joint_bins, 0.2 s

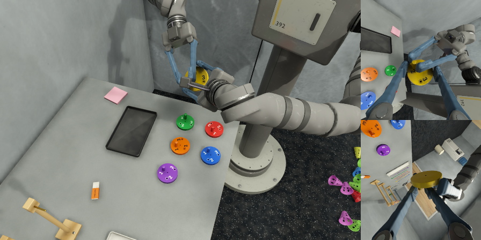R joints 56 66 -47 129 -120 50 -148, 544 -145 334, 61 67 -41, -49 73 47, 18. L joints 78 11 -62 67 -86 99 -46, 521 -130 328, -44 -76 -49, -75 1 66, 73. Camera 982 185 873, -46 -37 -80, -62 78 -1

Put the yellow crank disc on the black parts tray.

128 132 130 129 133 128 126 52 128 128 128 128 128 128 128 125
